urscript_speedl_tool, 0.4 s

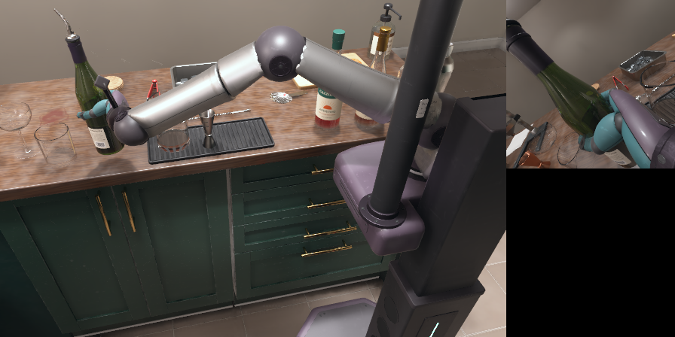R -411 566 896, -89 34 29, 31 -1 95, 49, tips 15 12 123, 21 76 125, 4 76 125, -13 82 121, -28 91 109. Camera 740, 0 65 76, 100 0 0

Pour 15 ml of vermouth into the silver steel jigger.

speedl(in_tool([-0.061, 0.016, 0.048, 0.00, 0.00, 0.00]), a=5)
rq_move(166)
set_thumb([0.000, 0.000, 0.000])
set_index([0.000, 0.000, 0.000])
set_middle([0.000, 0.000, 0.000])
set_ring([0.000, 0.000, 0.000])
set_little([0.000, 0.000, 0.000])
